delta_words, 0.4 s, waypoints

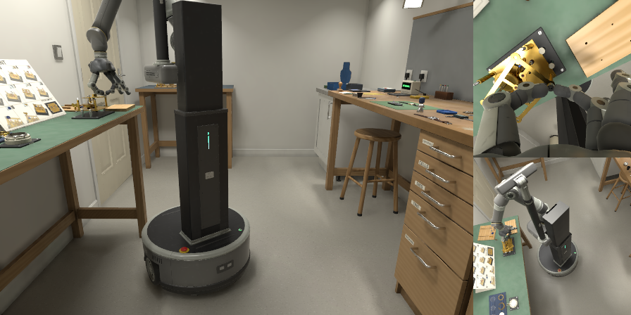R -661 153 1568, 0 100 0, 58 0 82, 8, tips 0 -19 157, 30 112 167, 0 12 159, -30 113 166. Base. Camera 1130, 0 30 96, 100 0 0

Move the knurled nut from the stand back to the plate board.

R left 1 away 1 ccw 40 close 8t500502500i500500500m500497499r500499500 B500500500
